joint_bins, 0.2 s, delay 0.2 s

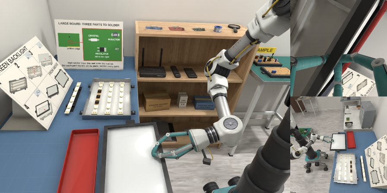R joints 15 32 -80 103 -49 -77 101, 508 -83 21, 92 -11 -38, 38 -5 92, 0, tips 0 -11 198, 3 1 198, -4 1 198. Torso joints 436. Base. Camera 689 381 618, -23 -79 -56, -97 24 5

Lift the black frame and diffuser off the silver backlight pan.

128 129 129 129 130 129 128 33 128 128 128 128 128 128 128 128 128 128 128 128 128
